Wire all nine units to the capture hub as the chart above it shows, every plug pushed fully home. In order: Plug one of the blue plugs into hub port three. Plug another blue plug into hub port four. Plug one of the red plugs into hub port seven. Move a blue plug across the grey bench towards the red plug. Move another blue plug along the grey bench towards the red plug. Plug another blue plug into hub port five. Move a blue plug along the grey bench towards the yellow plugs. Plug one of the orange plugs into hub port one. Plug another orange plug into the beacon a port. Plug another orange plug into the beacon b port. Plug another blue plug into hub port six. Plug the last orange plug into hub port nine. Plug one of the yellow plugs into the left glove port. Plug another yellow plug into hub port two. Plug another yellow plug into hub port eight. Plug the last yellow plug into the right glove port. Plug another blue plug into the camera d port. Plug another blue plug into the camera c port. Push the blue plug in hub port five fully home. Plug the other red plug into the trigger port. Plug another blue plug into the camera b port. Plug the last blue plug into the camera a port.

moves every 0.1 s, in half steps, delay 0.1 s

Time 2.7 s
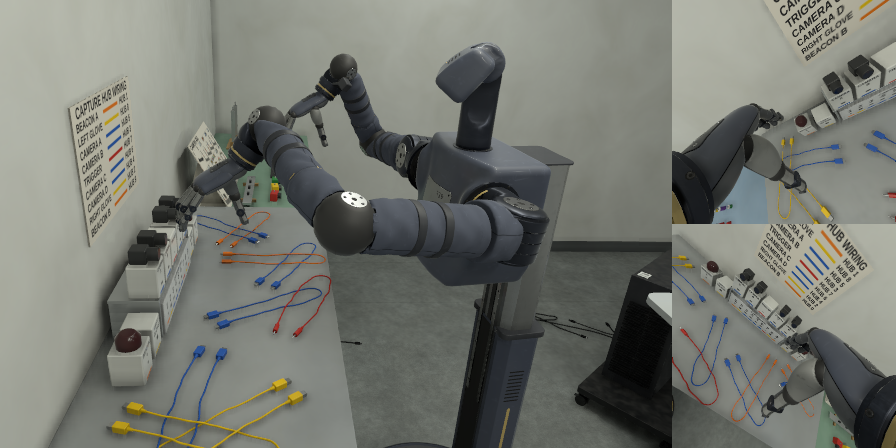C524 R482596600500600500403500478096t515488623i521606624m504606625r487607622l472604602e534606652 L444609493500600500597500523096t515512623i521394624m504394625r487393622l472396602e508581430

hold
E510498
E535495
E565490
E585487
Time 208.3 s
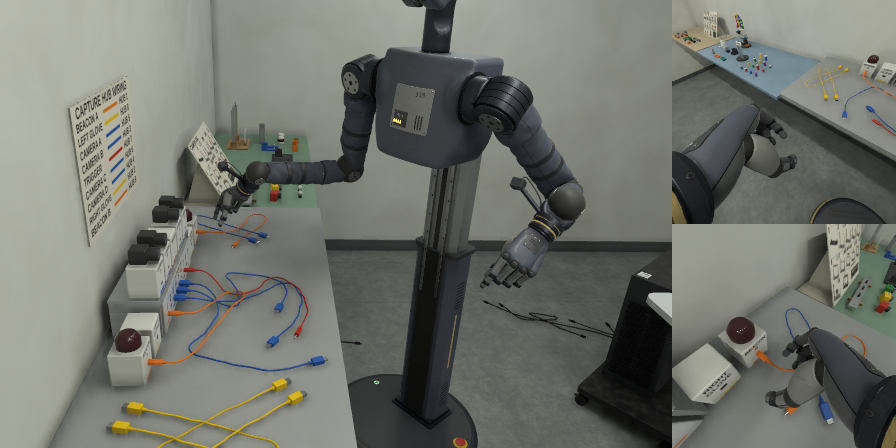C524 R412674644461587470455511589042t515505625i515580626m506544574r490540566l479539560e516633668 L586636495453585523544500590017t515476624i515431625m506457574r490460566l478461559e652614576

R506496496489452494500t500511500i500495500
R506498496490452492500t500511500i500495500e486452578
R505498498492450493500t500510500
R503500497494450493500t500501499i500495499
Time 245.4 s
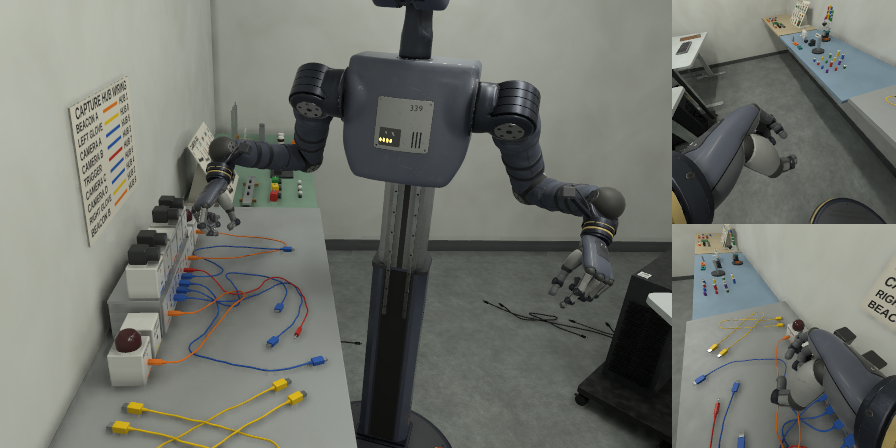C524 R441636534541585468439500421017t517524606i517569608m506543574r490540566l479539560e483614628 L619636480448585496491500600017t515476624i515431625m506457574r490460566l478461559e634614584

B499499479
B500499474
R498500501 L497500500 B500499468
B499499462
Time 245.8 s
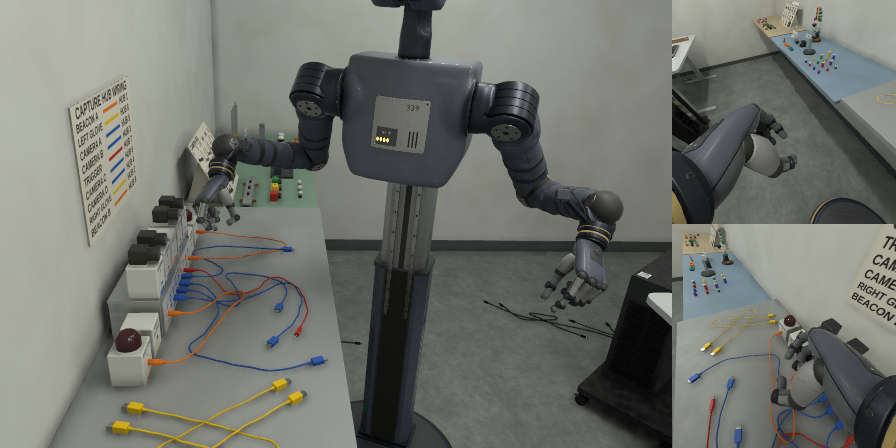C524 R438636541539585465433500426017t517524606i517569608m506543574r490540566l479539560e487614632 L612636475448585499499500600017t515476624i515431625m506457574r490460566l478461559e635614578

B499499457
B499499453
B499499449
R500500500 B499499444
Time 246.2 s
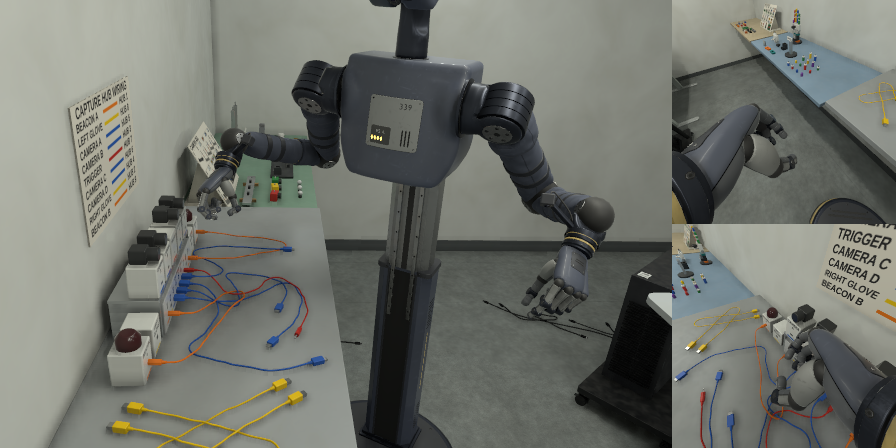C524 R435636557534585460424500436017t517524606i517569608m506543574r490540566l479539560e496614640 L598636468448585507512500599017t515476624i515431625m506457574r490460566l478461559e635614567

B499499440
B499499436
B499499433
B499499430
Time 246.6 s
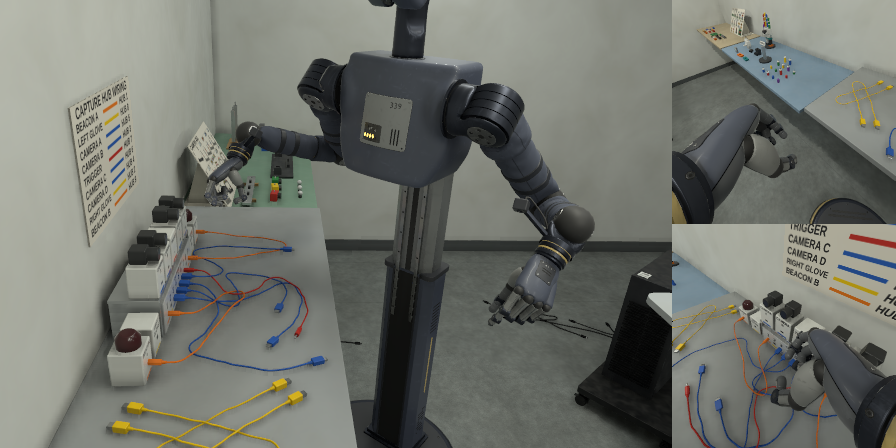C524 R435636579526585454413500451017t517524606i517569608m506543574r490540566l479539560e510614649 L578636461451585516531500595017t515476624i515431625m506457574r490460566l478461559e633614552

B498499427
L498500499 B498499424
R501500503 B498499421
B498499420
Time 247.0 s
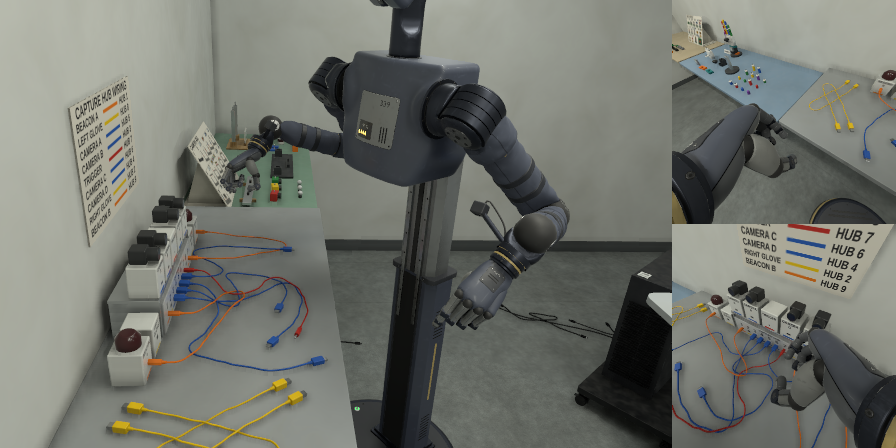C524 R440636605514585450404500472017t517524606i517569608m506543574r490540566l479539560e529614656 L552636457456585527552500585017t515476624i515431625m506457574r490460566l478461559e627614534

B498499418
B498499417
B498499416
B498499416
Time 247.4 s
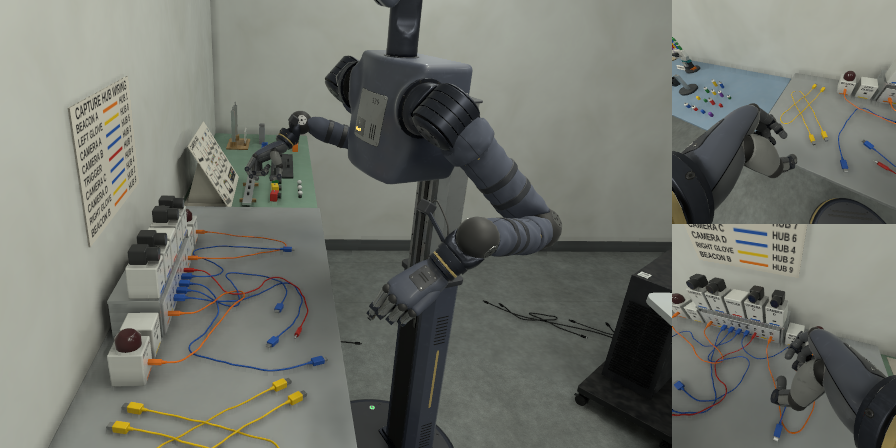C524 R453636632501585448400500497017t517524606i517569608m506543574r490540566l479539560e551613659 L524636460464585537572500570017t515476624i515431625m506457574r490460566l478461559e616614516

B498499415
B498499415
R500500500500502500500 B498499416
B498499418
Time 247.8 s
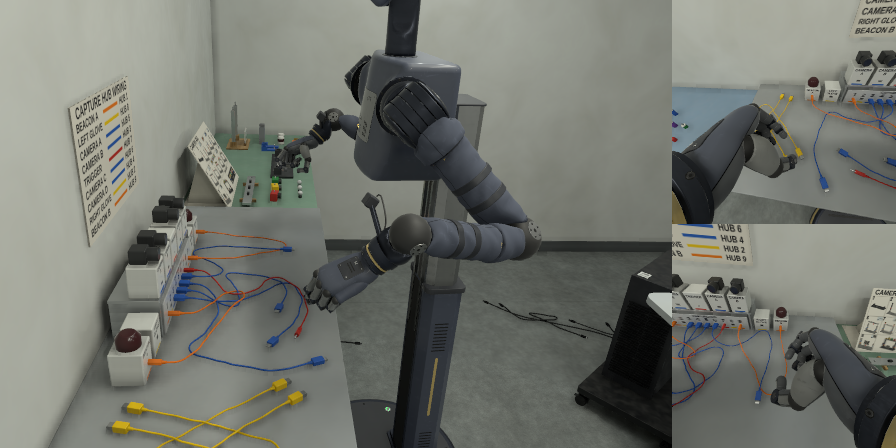C524 R473636655488585449403500524017t517524606i517569608m506543574r490540566l479539560e574613656 L497636471475585546587500549017t515476624i515431625m506457574r490460566l478461559e599614501

R500500500500500500500 B498499419
B497499420
B497499422
B498499424
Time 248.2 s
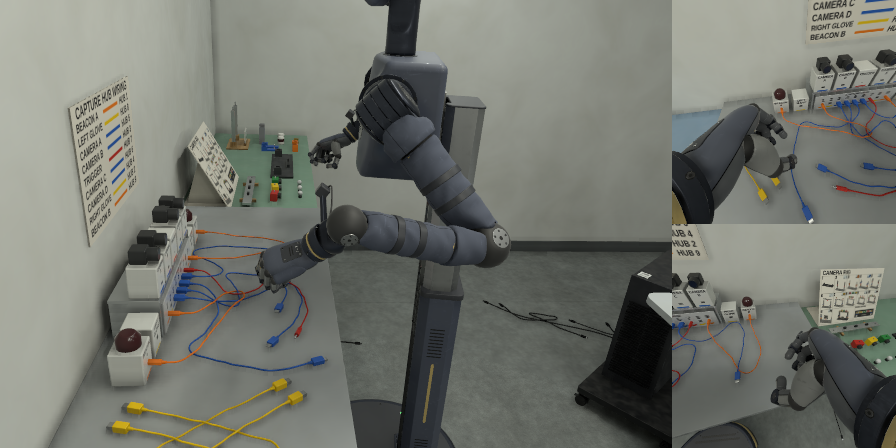C524 R496636672475585454412500547017t517524606i517569608m506543574r490540566l479539560e595614647 L474636487487585550597500526017t515476624i515431625m506457574r490460566l478461559e581614491

B498499427
R497500499 B498499431
B498499435
B498499439
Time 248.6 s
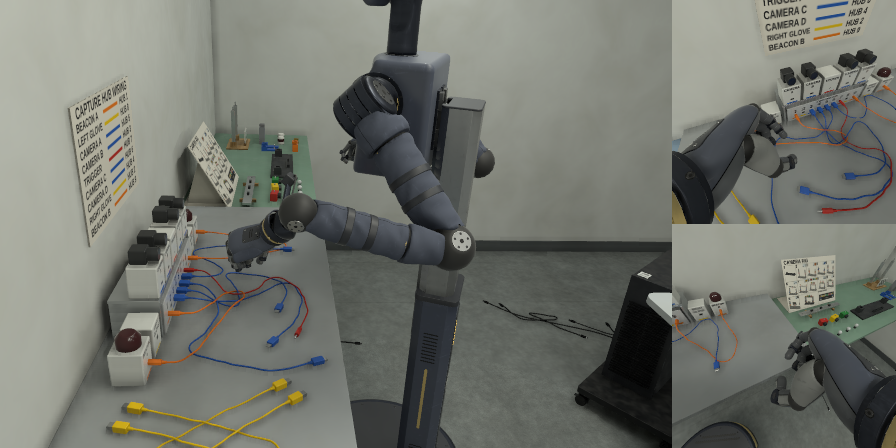C524 R520636681466585460424500566017t517524606i517569608m506543574r490540566l479539560e611614635 L458636506498585552600500504017t515476624i515431625m506457574r490460566l478461559e562614486

L501500499 B498499442
B498499446
B498499451
R498500499 B498499455
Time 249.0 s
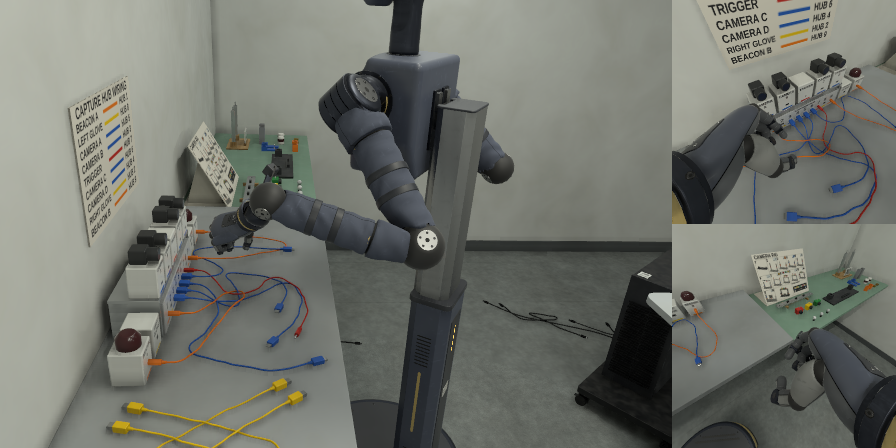C524 R540636685459585467437500578017t517524606i517569608m506543574r490540566l479539560e622614623 L448636523507585552599500486017t515476624i515431625m506457574r490460566l478461559e547614485

B498499460
B499499465
B499499470
L500500500 B499498476
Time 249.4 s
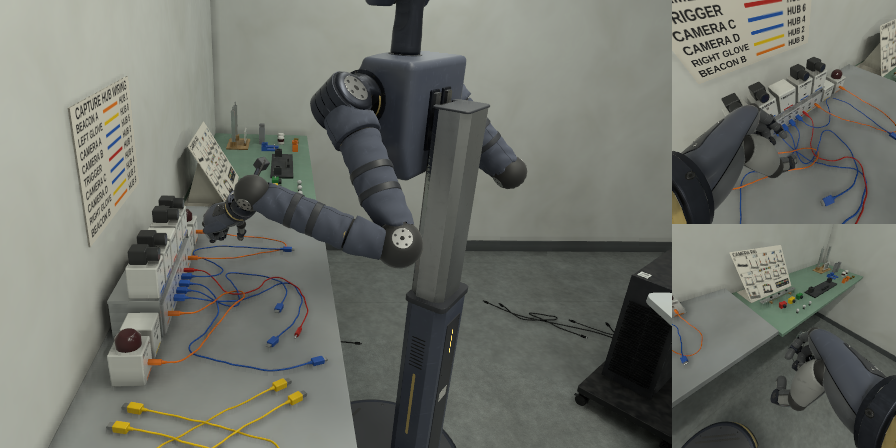C524 R554636685456585472447500585017t517524606i517569608m506543574r490540566l479539560e628614613 L443636536513585550597500475017t515476624i515431625m506457574r490460566l478461559e536614486

B499498482
B499498487
R498500499 L499500497 B499498492
hold
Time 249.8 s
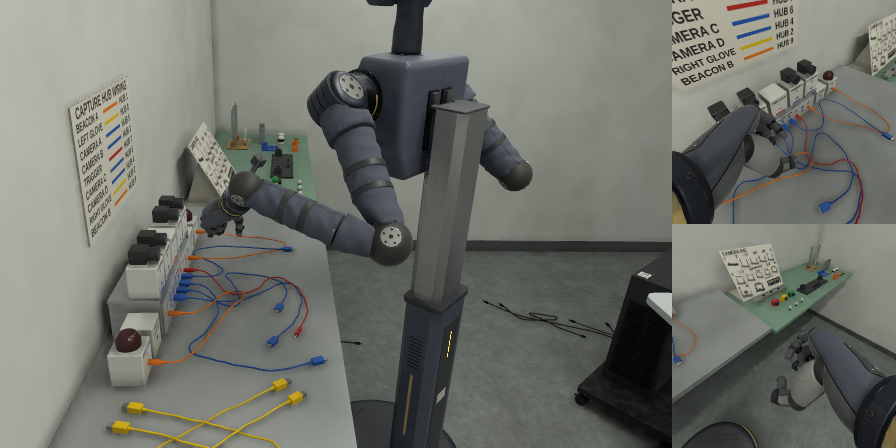C524 R560636685454585474451500587017t517524606i517569608m506543574r490540566l479539560e631614609 L442636541516585550595500470017t515476624i515431625m506457574r490460566l478461559e532614487

hold
L500500500
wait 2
B500500500 E503500
E521500
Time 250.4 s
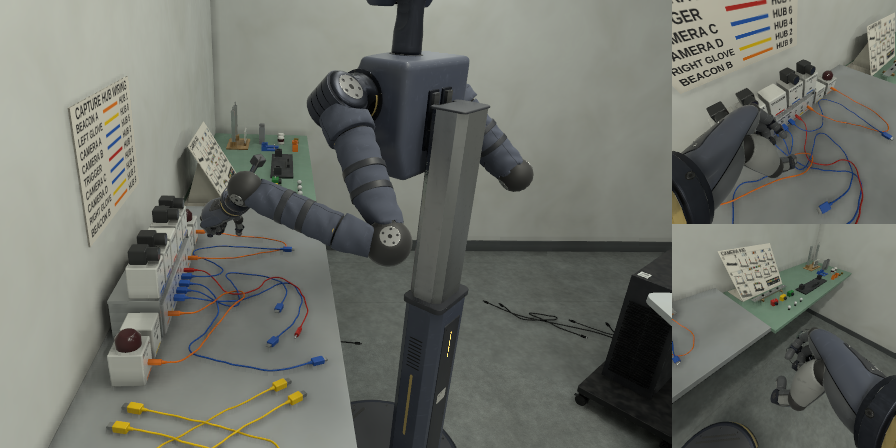C524 R560636685454585475452500587017t517524606i517569608m506543574r490540566l479539560e631614608 L442636541516585550595500469017t515476624i515431625m506457574r490460566l478461559e531614487

E551500
E585500
E609500
E616500
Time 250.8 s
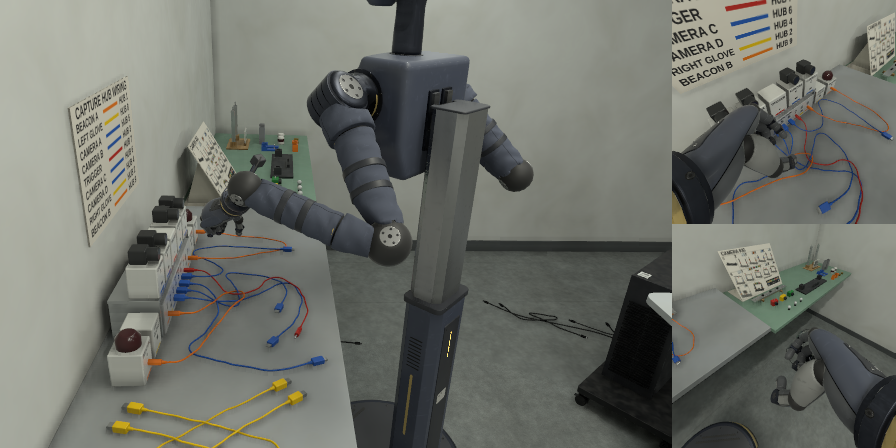C524 R560636685454585475452500587017t517524606i517569608m506543574r490540566l479539560e631614608 L442636541516585550595500469017t515476624i515431625m506457574r490460566l478461559e531614487

E605500
E577500
hold
hold
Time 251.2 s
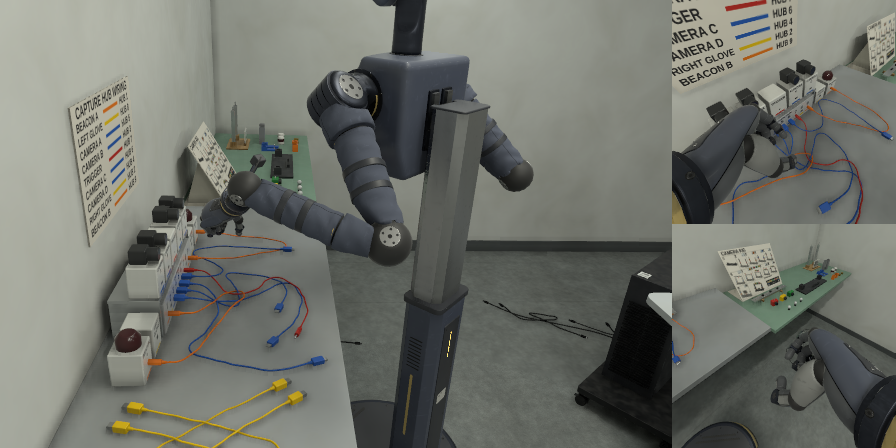C524 R560636685454585475452500587017t517524606i517569608m506543574r490540566l479539560e631614608 L442636541516585550595500469017t515476624i515431625m506457574r490460566l478461559e531614487

hold
hold
hold
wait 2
L479504489497496497500t500499500i500501500
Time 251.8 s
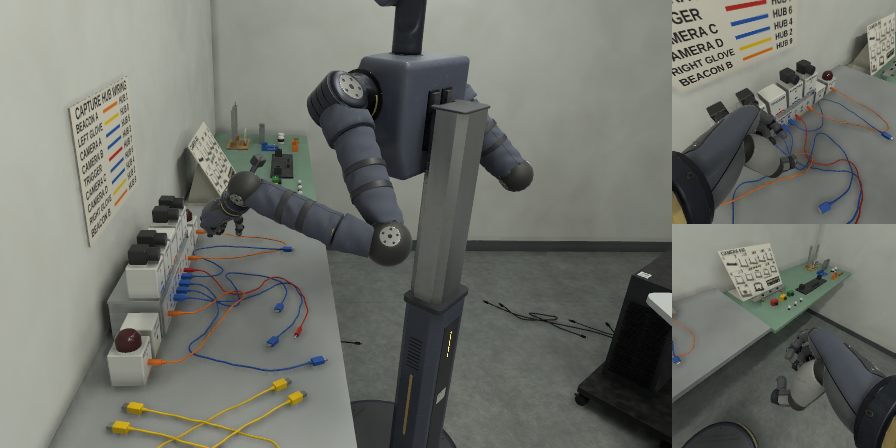C524 R560636685454585475452500587017t517524606i517569608m506543574r490540566l479539560e631614608 L442636541516585550595500469017t515476624i515431625m506457574r490460566l478461559e531614487

L459506477492488495500
L459498464485478489500
L469490454481468484500
L476484449478462483500
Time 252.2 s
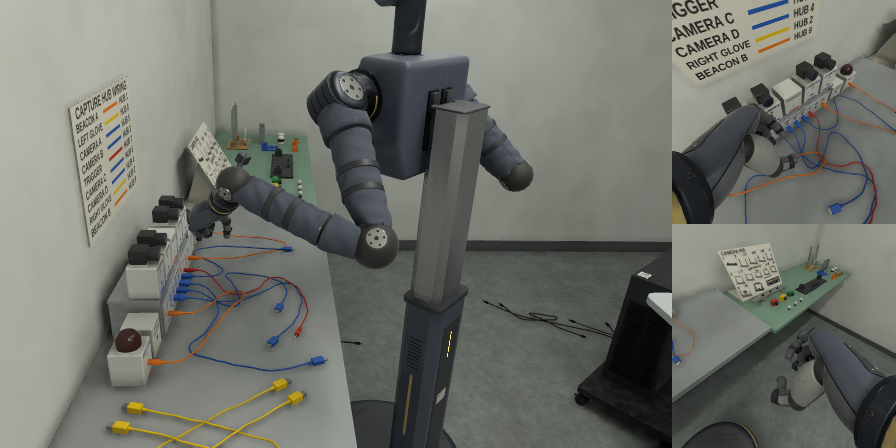C524 R560636685454585475452500587017t517524606i517569608m506543574r490540566l479539560e631614608 L435636535516588545598491482016t515475624i515431625m506457574r490460566l478461559e525615484

L480482448478460483500
L479486450480460482500
L477492451480458482500
L476498454481456484500
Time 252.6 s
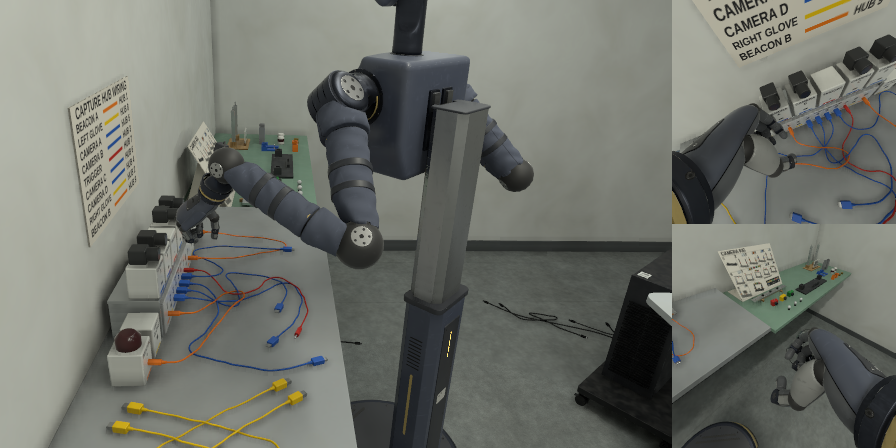C524 R560636685454585475452500587017t517524606i517569608m506543574r490540566l479539560e631614608 L430633523516592536596477515016t515475624i515431625m506457574r490460566l478461559e516613480

L476504460482456487500
L478512466484456491500
L480520469485454495500
L481530473485452499500
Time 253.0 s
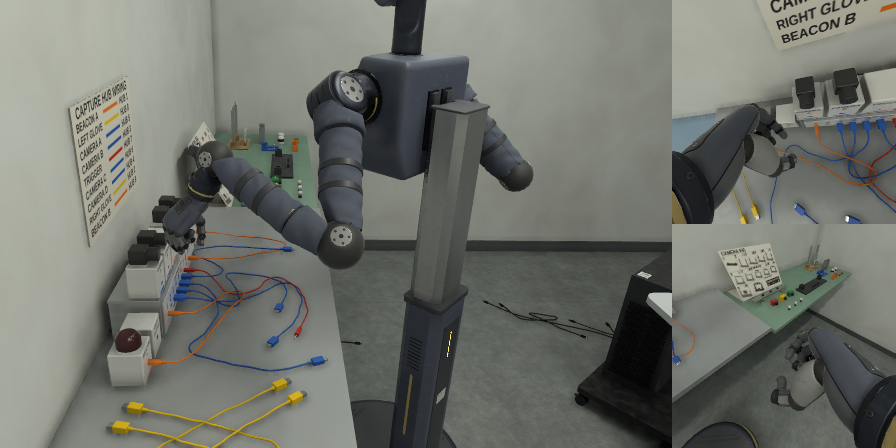C524 R560636685454585475452500587017t517524606i517569608m506543574r490540566l479539560e631614608 L425635514513595529583473550016t515475624i515431625m506457574r490460566l478461559e507612478

L480538476486454503500
L482548475486454508500
L486556473487454511500
L492564467487456518500e528524528
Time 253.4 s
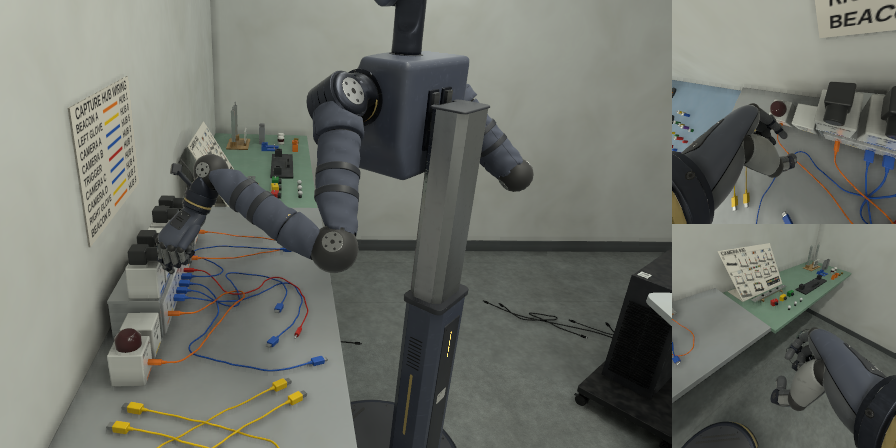C524 R560636685454585475452500587017t517524606i517569608m506543574r490540566l479539560e631614608 L420644507500598522559483579016t515475624i515431625m506457574r490460566l478461559e505616482

L494570457490458523500e544522530
L501574440494462528500e562518534
L506578425496468534500e574514536
L511574410499474537500e578504530
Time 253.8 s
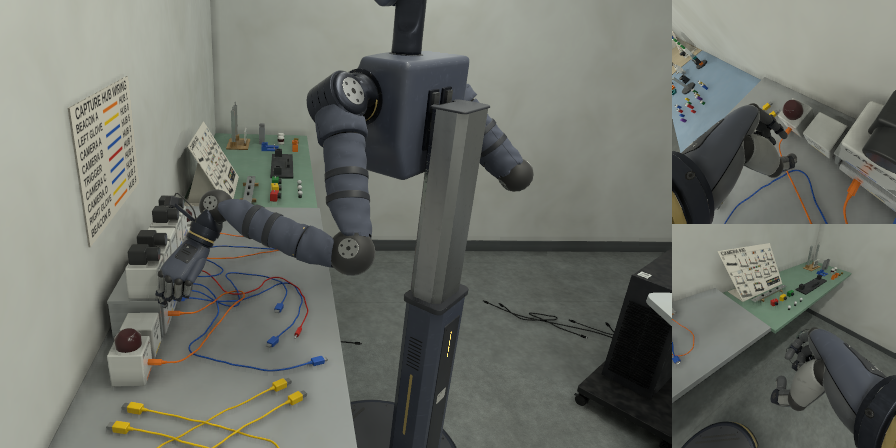C524 R560636685454585475452500587017t517524606i517569608m506543574r490540566l479539560e631614608 L418660496476596512534497594016t515475624i515431625m506457574r490460566l478461559e514621489

L515568400504478537500e568484504
L517558393505482536500e554468484
L517550388507488536500e539468479
L518542390508492527500e524478484
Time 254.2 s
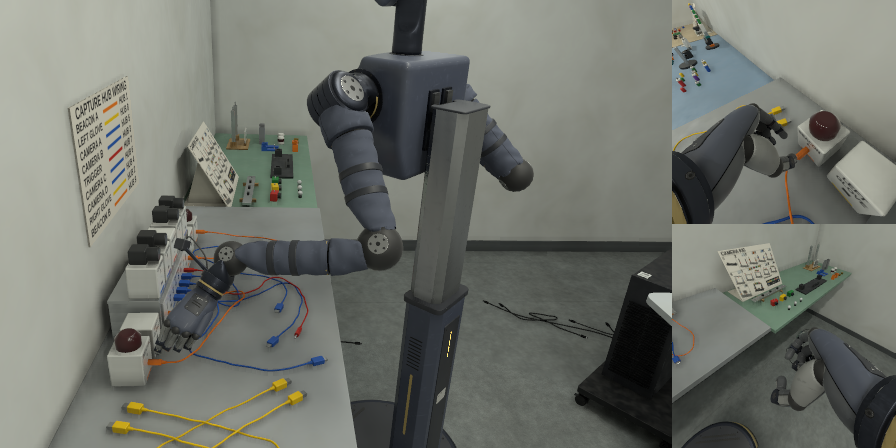C524 R560636685454585475451500587017t517524606i517569608m506543574r490540566l479539560e631614608 L420674474450586509520501598016t515475624i515431625m506457574r490460566l478461559e528619491

L516536395505494519500e507490491
L507530412e493498494
L500524434e484500491
L498512462
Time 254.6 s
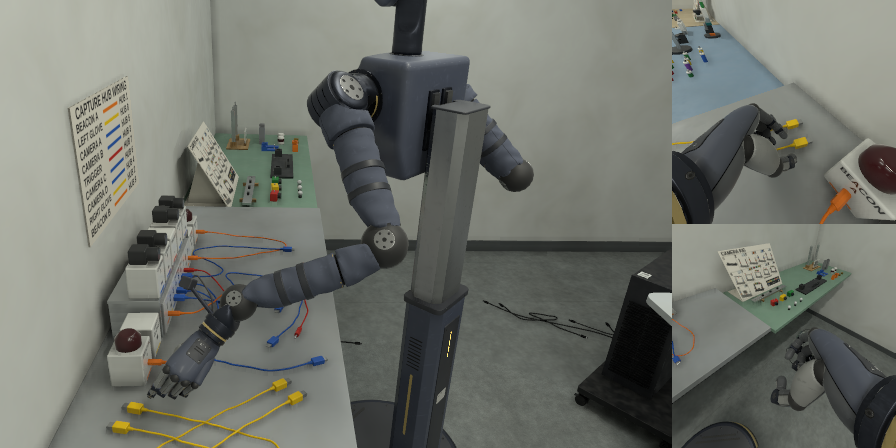C524 R560636685454585475452500587017t517524606i517569608m506543574r490540566l479539560e631614608 L422682453440579510517500599016t515475624i515431625m506457574r490460566l478461559e530616488

hold
hold
hold
hold
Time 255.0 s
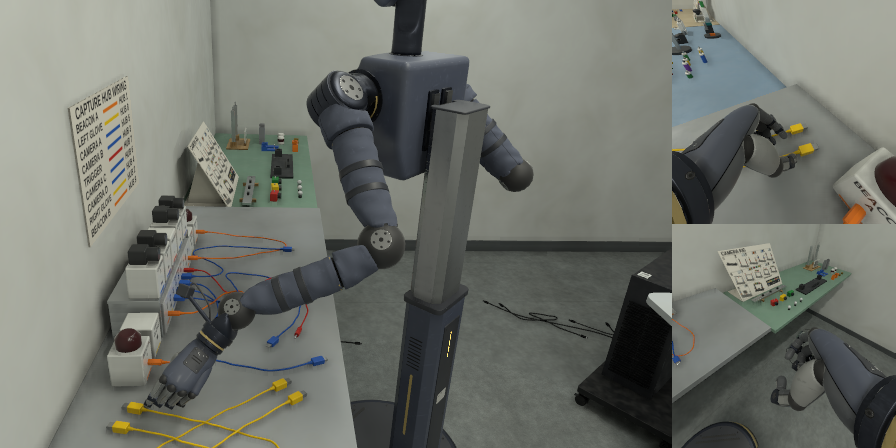C524 R560636685454585475452500587017t517524606i517569608m506543574r490540566l479539560e631614608 L422683450440579510517500599016t515475624i515431625m506457574r490460566l478461559e528616487

L482506503501500502500
L464514505
L460520507
L466524507
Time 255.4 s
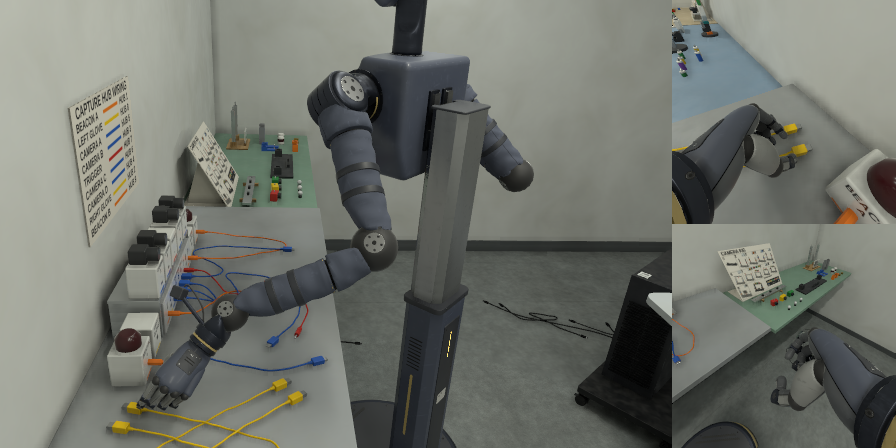C524 R560636685454585475452500587017t517524606i517569608m506543574r490540566l479539560e631614608 L417685451439578510517500599016t515475624i515431625m506457574r490460566l478461559e524618488

L478528504
L490526502
L496520501
L500514500
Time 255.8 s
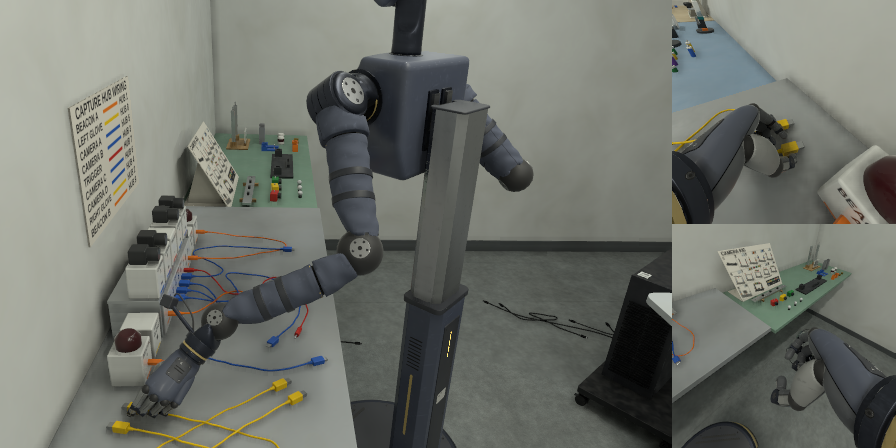C524 R560636685454585475452500587017t517524606i517569608m506543574r490540566l479539560e631614608 L413691452439579510517500599016t515475624i515431625m506457574r490460566l478461559e518622490

L500510500
L500506500
hold
L502504499t499500500
L500504500502500499500
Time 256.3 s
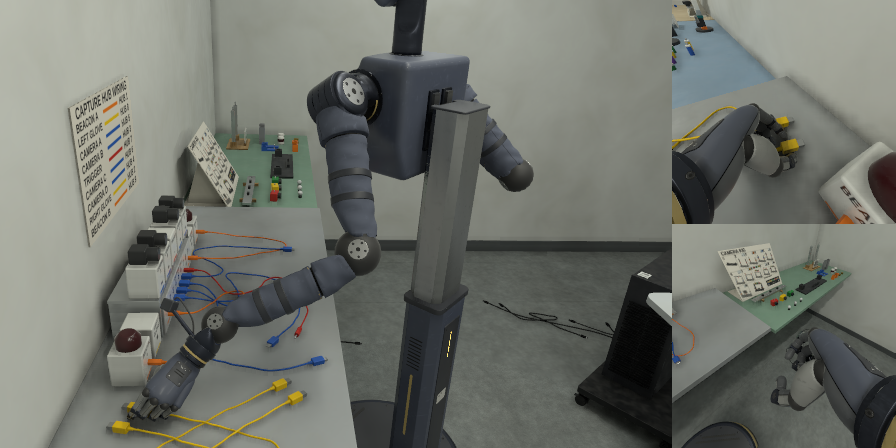C524 R560636685454585475452500587017t517524606i517569608m506543574r490540566l479539560e631614608 L413692452439578510517500599016t516474624i515431625m506457574r490460566l478461559e517623492

hold
hold
Lt499496500i500505500
Lt499495500
Li500506500
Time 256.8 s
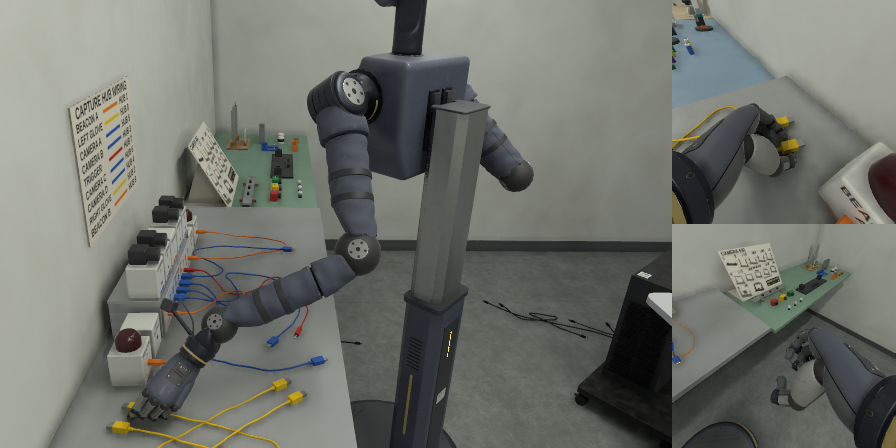C524 R560636685454585475452500587017t517524606i517569608m506543574r490540566l479539560e631614608 L413692452439578511517500599015t516474625i515432626m506456574r490460566l478461559e517623491

Lt499495500i500506500
Lt499495500i500506500
Lt499495500i500507500
Lt500494500i501508500
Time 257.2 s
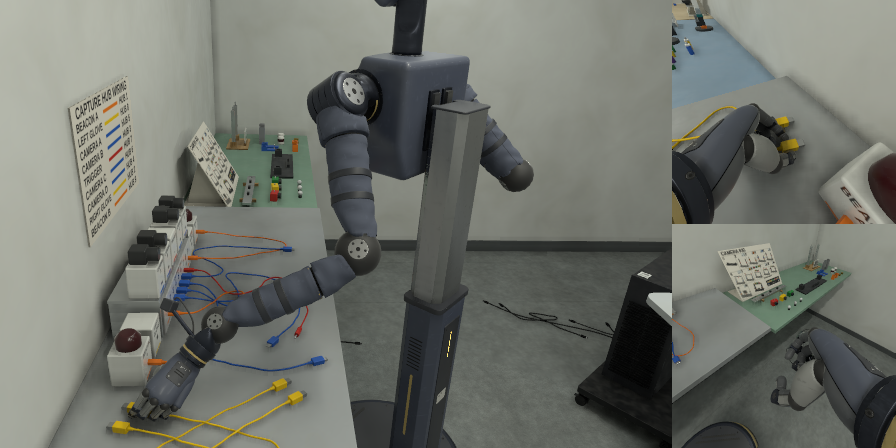C524 R560636685454585475452500587017t517524606i517569608m506543574r490540566l479539560e631614608 L413692452439578511517500599007t516469625i515437626m506456574r490460566l478461559e517623491

Lt500492498i501510497
L500506500t502476490i504525488m500500497r500500498l501499498
Lt504462480i508538478r500500497
Lt505458477i507540475m500500497l501499497
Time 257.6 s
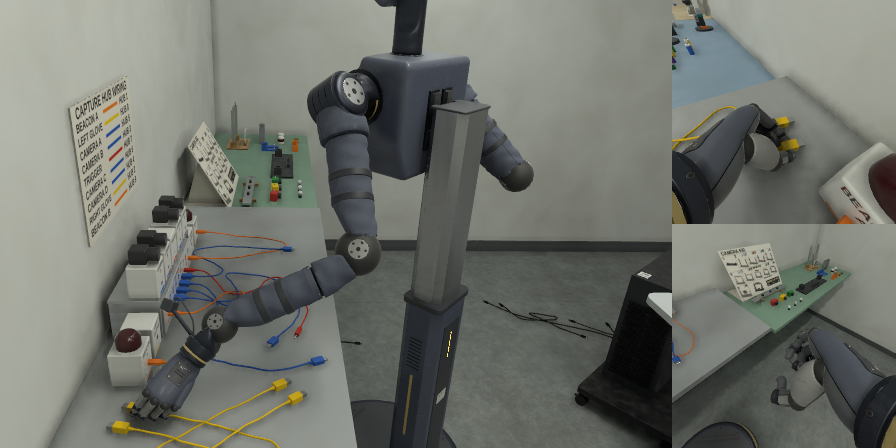C524 R560636685454585475452500587017t517524606i517569608m506543574r490540566l479539560e631614608 L413692452439578511517500599004t516467625i518441626m506456574r490460565l479461559e517623491

Lt505458477m500500497r500500497
Lt506459477m500500497r500500497l500500498
Lm500500497l500500498
Lm500500497r500500497l500500498
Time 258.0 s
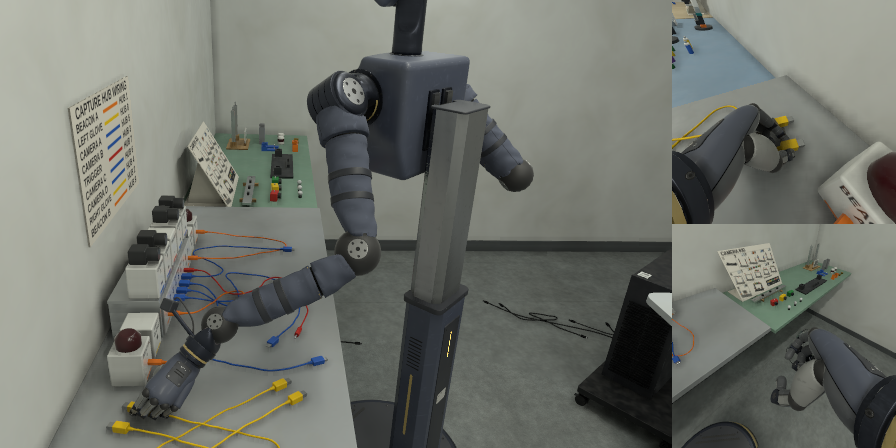C524 R560636685454585475452500587017t517524606i517569608m506543574r490540566l479539560e631614608 L413692452439578511517499599002t516466624i516441625m506456569r490459562l479460556e517623491

hold
Lm500500497r500499497l500499498
hold
Lm500500497l500499498
Li508540476m499504499r500503501l502503502
Ll502503502
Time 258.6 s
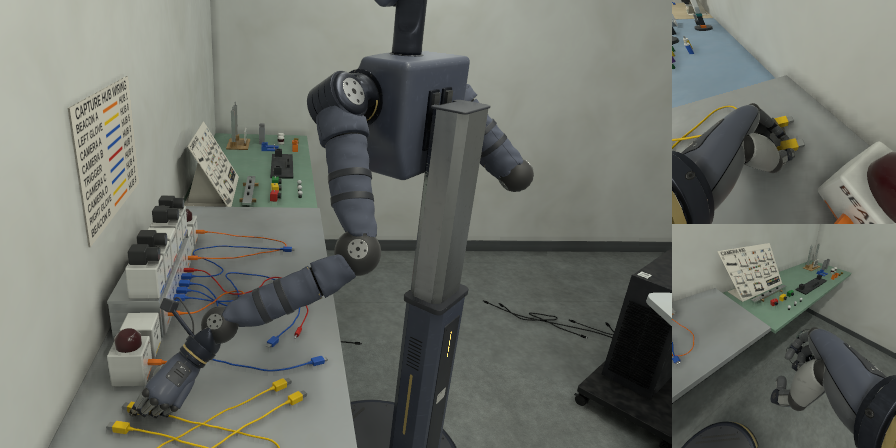C524 R560636685454585475452500587017t517524606i517569608m506543574r490540566l479539560e631614608 L413692452439578511517499599002t516466624i516441626m506456564r491459557l479459552e517623491

Lm499503500
Lt506460478
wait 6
L501500497
L501494497
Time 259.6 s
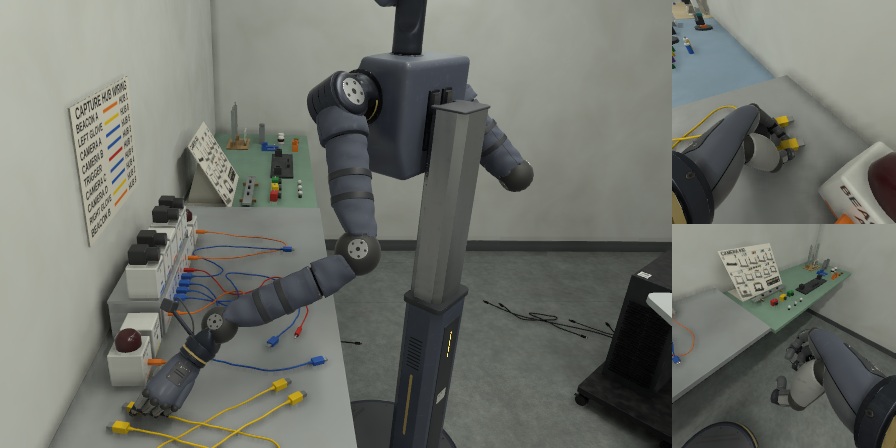C524 R560636685454585475452500587017t517524606i517569608m506543574r490540566l479539560e631614608 L413692452439578511517499599000t516465624i516440626m505460564r491462559l480462554e517623491

L499486498
L501480502
L509470514500500500500e521484488
L523464526503498497500
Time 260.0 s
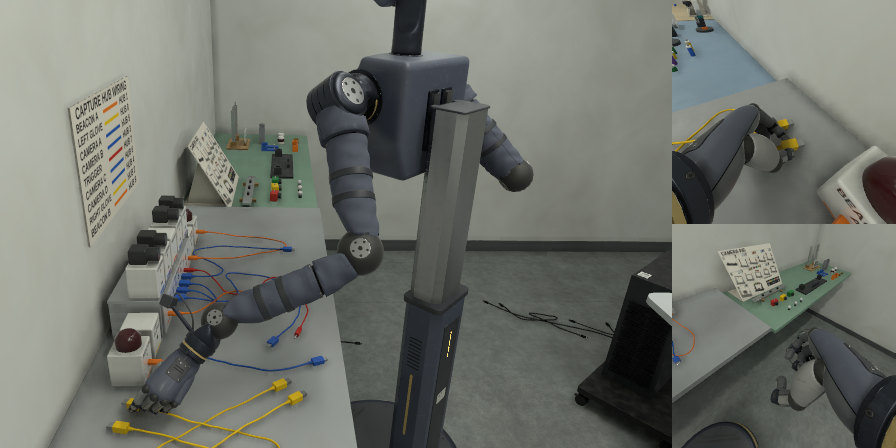C524 R560636685454585475452500587017t517524606i517569608m506543574r490540566l479539560e631614608 L413689452439579511517499599000t516465624i516440626m505460564r491462559l480462554e518621490

L531462542512494491500
L537464559518490485500
L529464577513488478500
L515464590503486475500e495510510
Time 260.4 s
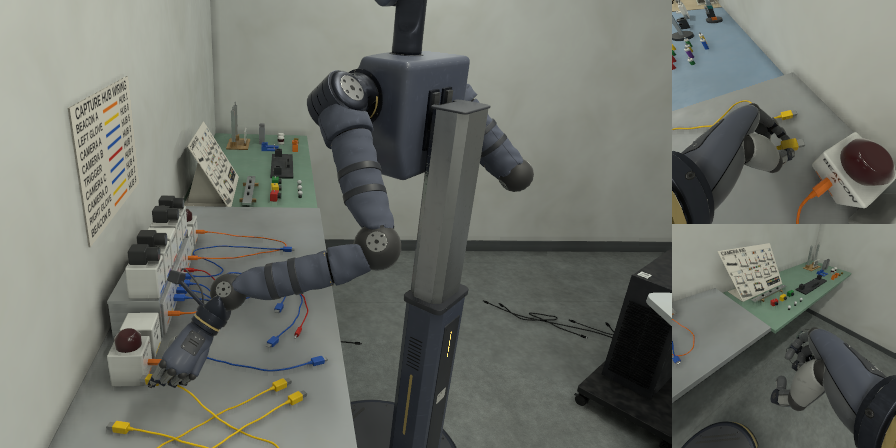C524 R560636685454585475452500587017t517524606i517569608m506543574r490540566l479539560e631614608 L421681463445582514510490599000t515465624i516440626m505460564r491462559l480462554e526617488

L499472599490484480500e476534533
L489484600481482490500e464548552
L491502600481482507500e475538546
L498518595487486522500e489524534
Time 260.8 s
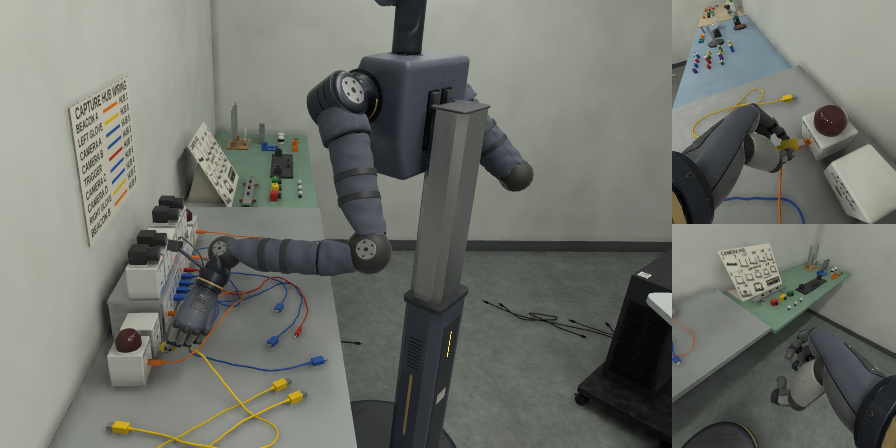C524 R560636685454585475452500587017t517524606i517569608m506543574r490540566l479539560e631614608 L421676484453588500496498600000t515465624i516440626m505460564r491462559l480462554e523623494

L507530579494492524500e496514517
L507536564499496520500e491506504
L495534543502498512500e483508506
L484530525e480512514
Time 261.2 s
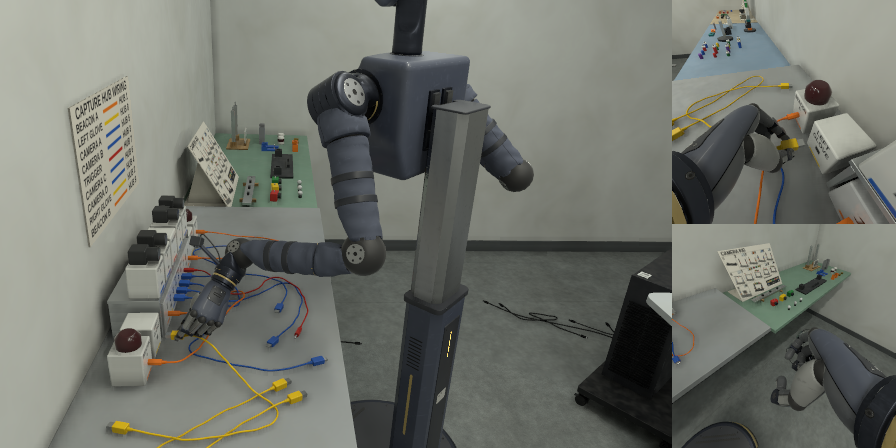C524 R560636685454585475452500587017t517524606i517569608m506543574r490540566l479539560e631614608 L421682500440579493490501600000t515465624i516440626m505460564r491462559l480462554e520627499

L487520511
hold
hold
L503498501
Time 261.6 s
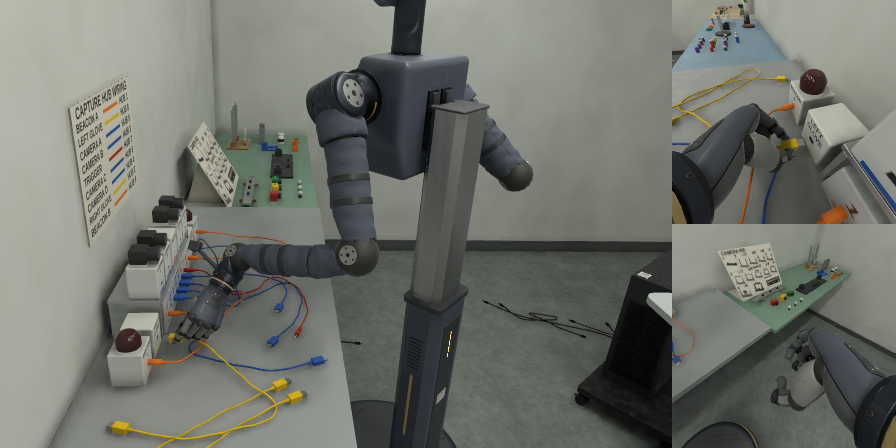C524 R560636685454585475452500587017t517524606i517569608m506543574r490540566l479539560e631614608 L419686502439579494490500600000t515465624i516440626m505460564r491462559l480462554e517628501

hold
hold
L494500500503498501500
L489498500507496502500
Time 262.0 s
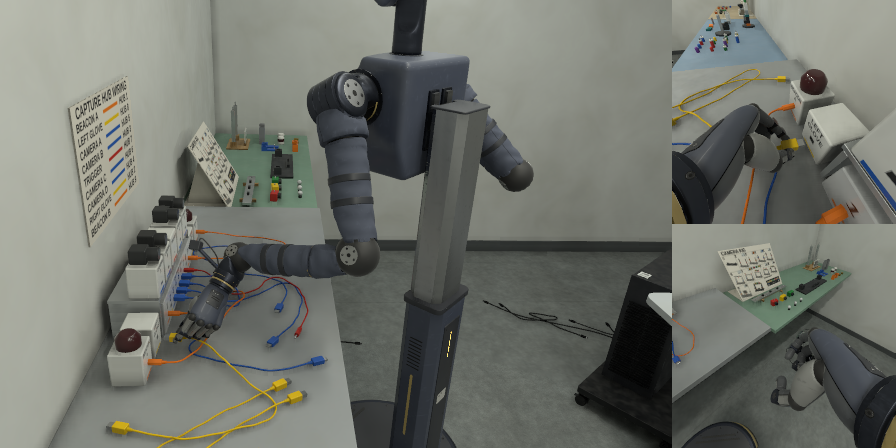C524 R560636685454585475452500587017t517524606i517569608m506543574r490540566l479539560e631614608 L419685502439579494490500600000t515465624i516440626m505460564r491462559l480462554e518628501

L490498502507496502500
L490498502507496502500
L491498499
L491498499
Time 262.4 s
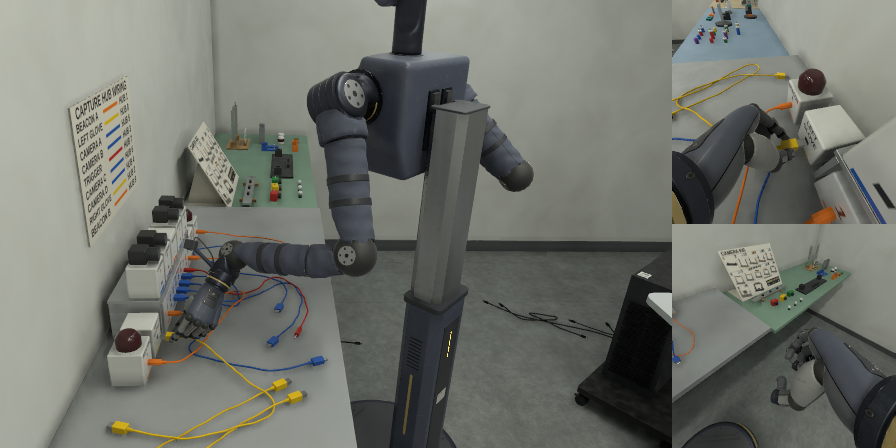C524 R560636685454585475452500587017t517524606i517569608m506543574r490540566l479539560e631614608 L416685502438579496487494599000t515465624i516440626m505460564r491462559l480462554e516629502

L491500499
L491500499
L492500501500498500500
L490500502
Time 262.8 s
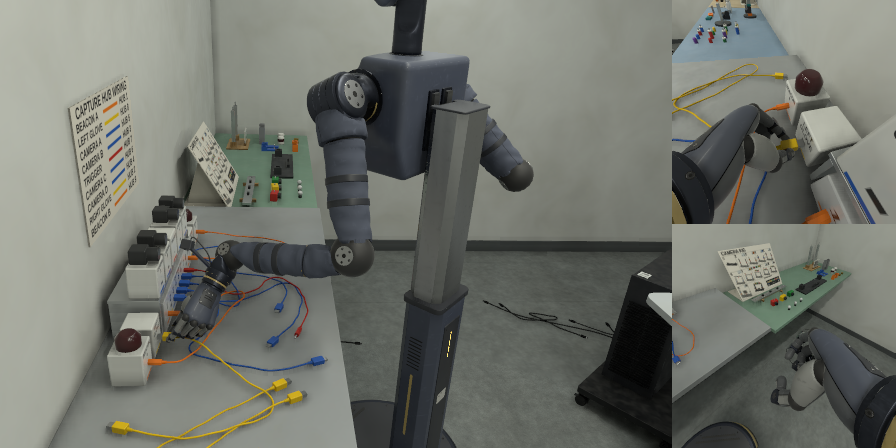C524 R560636685454585475452500587017t517524606i517569608m506543574r490540566l479539560e631614608 L415685502439579496487494599000t514465624i516440626m505460564r491462559l480462554e515629502

L490500502500498500500
hold
hold
hold
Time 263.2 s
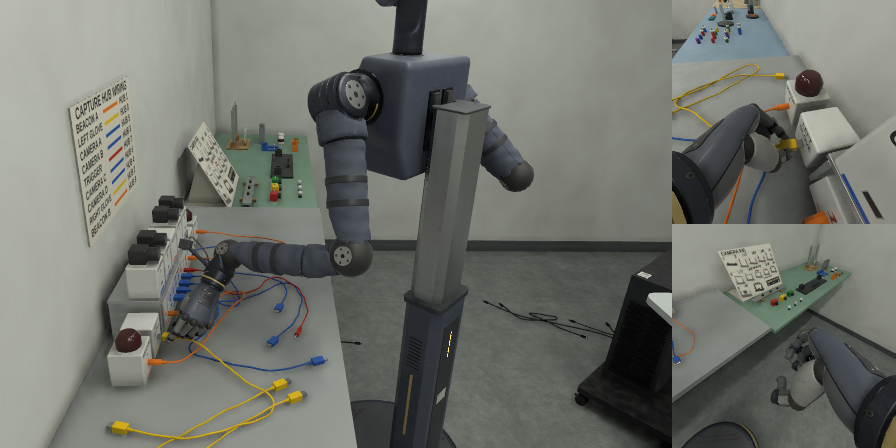C524 R560636685454585475451500587017t517524606i517569608m506543574r490540566l479539560e631614608 L415685502439579495485495599000t513464623i516439626m505460564r491462559l480462554e514630503

hold
L491500505501494502500
L490500508501490502500
L487500511500488500500
